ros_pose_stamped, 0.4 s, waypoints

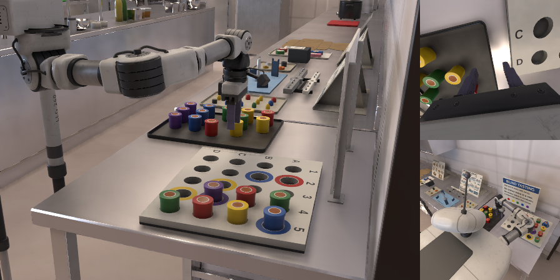R 686 216 83, -1 0 -100, 2 -100 0, 56. Base. Camera 1018 -999 487, -29 89 -34, 95 32 2
pose: {position: {x: 0.6864, y: 0.2159, z: 0.0828}, orientation: {x: -1.000, y: -0.011, z: 0.004, w: 0.000}}
gripper: {position: 0.0555}
base: {forward: 0.0000, left: 0.0000, turn_left: 0.000}

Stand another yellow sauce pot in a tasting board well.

pose: {position: {x: 0.6682, y: 0.3250, z: 0.0764}, orientation: {x: -1.000, y: -0.011, z: 0.003, w: 0.002}}
base: {forward: -0.0002, left: 0.0001, turn_left: 0.000}
